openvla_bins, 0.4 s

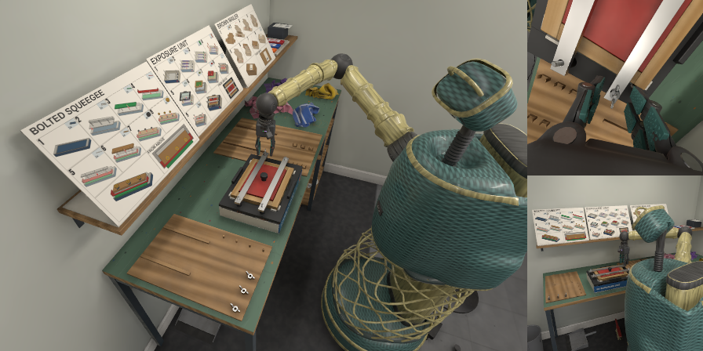R 7 -119 1300, -2 74 67, -99 -9 6, 46. Camera 937, 2 -74 -68

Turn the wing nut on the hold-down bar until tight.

129 127 128 128 129 128 11
